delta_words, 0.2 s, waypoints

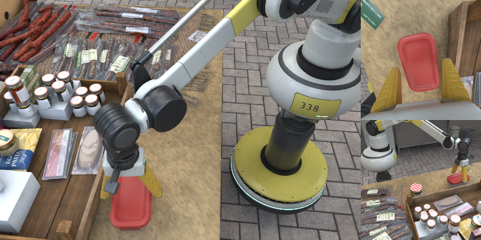R -125 703 391, 0 100 0, -100 0 -3, 108. Camera 769, 0 73 68, 100 0 0

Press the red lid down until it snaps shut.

R up 13 tipaway 0
